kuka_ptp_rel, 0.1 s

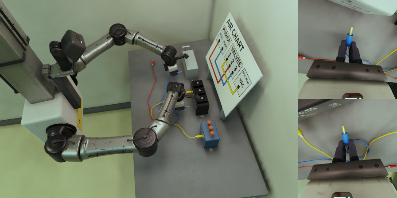R joints 87 13 -92 71 81 -84 68, 631 -26 65, 14 -2 -99, -15 -99 0, 12. L joints 96 34 -108 75 93 -71 42, 656 237 62, 14 0 -99, 1 -100 0, 12. Torso joints 279. Base. Camera 463 -695 1141, 0 58 -81, 98 -17 -12

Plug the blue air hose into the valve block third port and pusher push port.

R: PTP_REL {A1 -0.28, A2 -0.38, A3 0.03, A4 -1.04, A5 -0.04, A6 0.44, A7 -1.75}
R: GRIP(0.0)
L: PTP_REL {A1 -0.34, A2 -0.16, A3 0.12, A4 -0.37, A5 -0.17, A6 0.33, A7 -1.56}
L: GRIP(0.0)
